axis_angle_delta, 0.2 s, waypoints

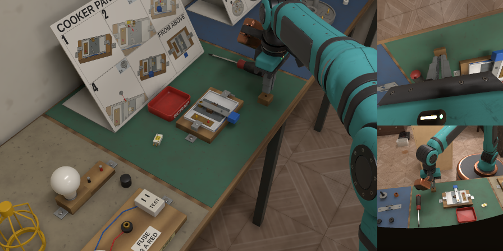R 327 -742 52, 0 0 -100, 36 93 0, 7. Camera 335 143 788, 16 -68 -72, -97 -23 0

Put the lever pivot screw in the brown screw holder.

position: 0.2 0.1 -0.9; gripper: 0.0
